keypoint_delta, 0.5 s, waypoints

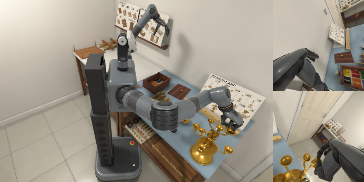R 522 645 514, 2 100 0, 87 -2 -49, 0, tips 17 35 107, 25 55 110, 6 45 64, -14 43 56. L 242 470 1384, 1 100 0, -99 1 11, 96, tips 17 13 122, 29 -106 123, 6 -107 125, -18 -107 121. Base. Camera 966, 3 63 77, 100 -5 0

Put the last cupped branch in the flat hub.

R463528469494500497506500502t504518490i499481486m500500500r500500500 L500500500500499499500500499t500500500 B500500500
